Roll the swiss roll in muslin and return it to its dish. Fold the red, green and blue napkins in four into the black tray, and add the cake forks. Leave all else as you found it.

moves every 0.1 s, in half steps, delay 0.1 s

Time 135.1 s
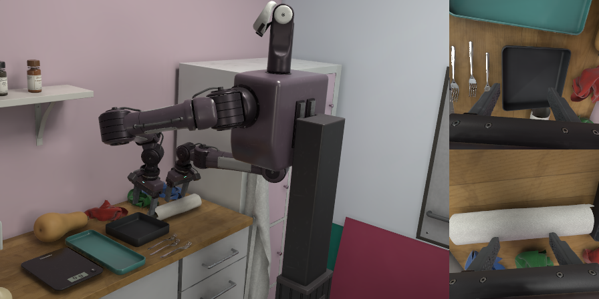C516 R457695719480597517436500424080e553643677 L434682657484598513423479561076e428588580

R532498475
R532498475
R528500478
R525504480
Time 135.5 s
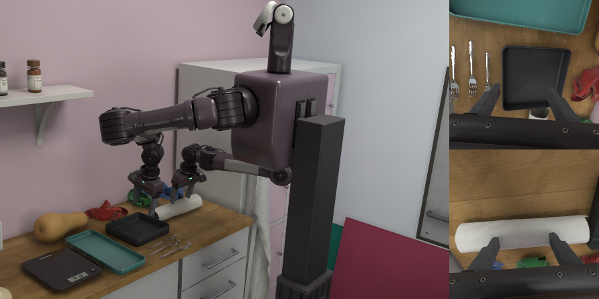C516 R464695713480596517436500423080e561645675 L434682657484598513423479561076e428588580

R525510483
R521516485
R520520486
R516516489
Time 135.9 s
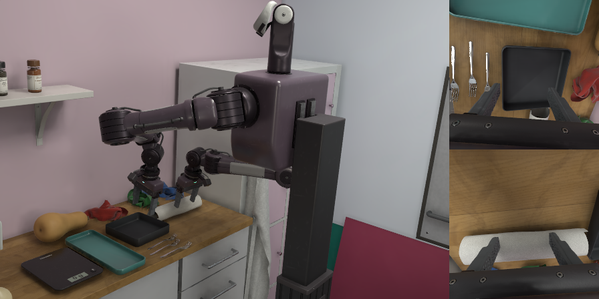C516 R468698710480597517435500424080e566646673 L434682657484598513423479561076e428588580

R511512492
R507506495
hold
hold
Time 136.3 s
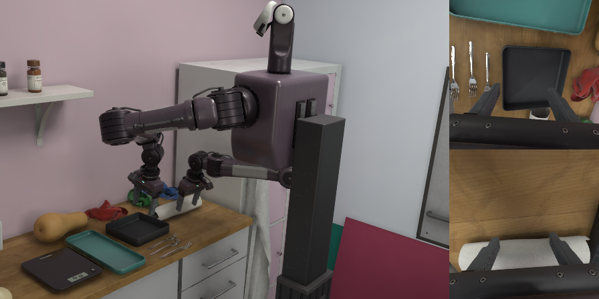C516 R469700709480597517436500424080e567646672 L434682657484598513423479561076e428588580

hold
R498500504
R493502507
R488504511
R485504513
